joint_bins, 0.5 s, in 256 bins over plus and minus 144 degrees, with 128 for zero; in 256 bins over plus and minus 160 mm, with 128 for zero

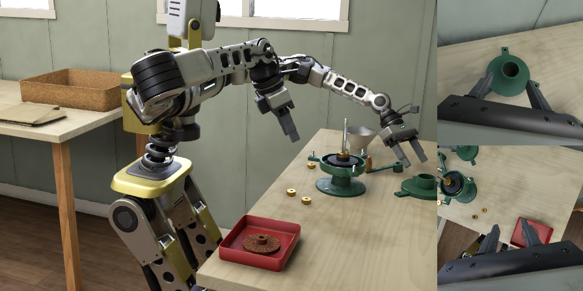R joints 129 55 -104 130 101 -72 -135, 378 -142 1064, 37 21 -91, 50 -86 0, 46. L joints 88 45 -109 60 128 -33 140, 666 290 883, 58 -41 -71, -57 -82 0, 70. Torso joints 373. Base. Camera 637 -1287 1425, -34 88 -32, 93 36 0

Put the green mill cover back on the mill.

128 128 128 128 128 128 128 106 122 118 131 112 134 127 120 163 129 128 128 128
